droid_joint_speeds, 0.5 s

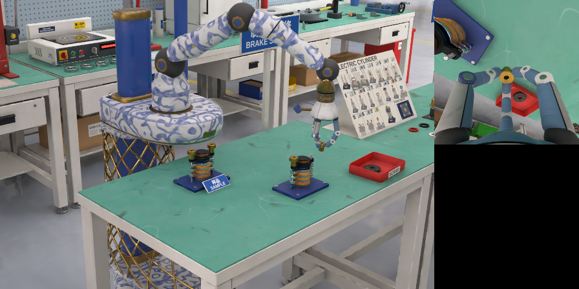R joints -15 51 17 76 -16 55 -64, 570 240 116, 0 -1 -100, -16 99 -1, 22, tips 0 -19 146, 16 10 146, -16 9 146. Torso joints 580. Base. Camera 1769 -1375 848, -68 64 -35, 68 73 1

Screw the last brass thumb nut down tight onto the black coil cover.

[0.49, -0.07, 0.50, -0.01, -0.35, 0.26, -2.10, 0.95, 0.000, 0.000, 0.000, 0.000, 0.000, 0.000, 0.000, 0.000, 0.000, 0.000, 0.000, 0.000, 0.000]
